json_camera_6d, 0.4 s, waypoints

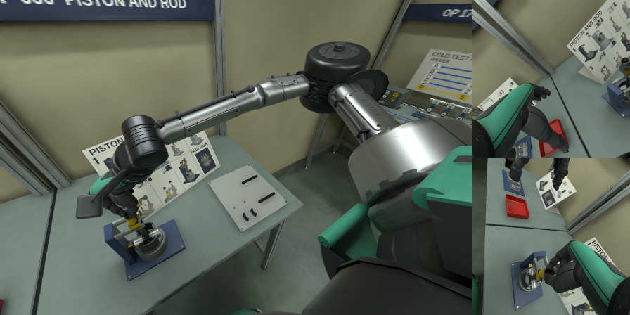R -245 124 388, -1 77 64, -99 -11 12, 1, tips 15 35 124, 16 57 125, 6 44 66, -10 40 58, -21 40 53. L -442 140 239, -2 76 65, 54 55 -63, 96, tips 15 12 123, 21 -106 124, 4 -106 125, -13 -107 122, -28 -104 102. Base. Camera 583, 2 -76 -65
{"right": {"position": [-0.245, 0.124, 0.388], "rotation": [-0.164, 0.633, -0.757, -0.986, -0.114, 0.119], "gripper": 0.001, "thumb": [0.015, 0.035, 0.124], "index": [0.016, 0.057, 0.125], "middle": [0.006, 0.044, 0.066], "ring": [-0.010, 0.040, 0.058], "little": [-0.021, 0.040, 0.053]}, "left": {"position": [-0.442, 0.140, 0.239], "rotation": [0.840, -0.338, 0.425, 0.543, 0.552, -0.633], "gripper": 0.096, "thumb": [0.015, 0.012, 0.123], "index": [0.021, -0.106, 0.124], "middle": [0.004, -0.106, 0.125], "ring": [-0.013, -0.107, 0.122], "little": [-0.028, -0.104, 0.102]}, "base": [0.000, 0.000, 0.000]}

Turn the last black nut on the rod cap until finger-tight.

{"right": {"position": [-0.246, 0.123, 0.388], "rotation": [-0.832, 0.345, -0.434, -0.554, -0.545, 0.629], "gripper": 0.000, "thumb": [0.018, 0.051, 0.118], "index": [0.019, 0.041, 0.119], "middle": [0.006, 0.044, 0.063], "ring": [-0.010, 0.041, 0.057], "little": [-0.021, 0.041, 0.052]}, "left": {"position": [-0.442, 0.141, 0.239], "rotation": [0.840, -0.338, 0.425, 0.543, 0.551, -0.634], "gripper": 0.096, "thumb": [0.015, 0.012, 0.123], "index": [0.021, -0.106, 0.124], "middle": [0.004, -0.106, 0.125], "ring": [-0.013, -0.107, 0.122], "little": [-0.028, -0.104, 0.102]}, "base": [0.000, 0.000, 0.000]}
